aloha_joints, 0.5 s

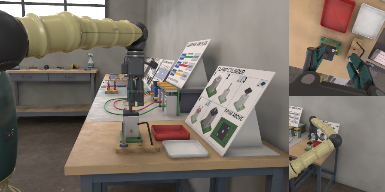R joints 119 30 82 98 -64 -94 -125, 697 -22 151, 0 -1 -100, 21 -98 1, 74. Torso joints 425. Camera 810 -923 315, -9 98 -16, 100 9 1
[2.080, 0.520, 1.435, 1.711, -1.123, -1.638, -2.176, 0.66, 0.425]

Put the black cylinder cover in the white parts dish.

[2.076, 0.486, 1.442, 1.746, -1.112, -1.610, -2.112, 0.66, 0.425]
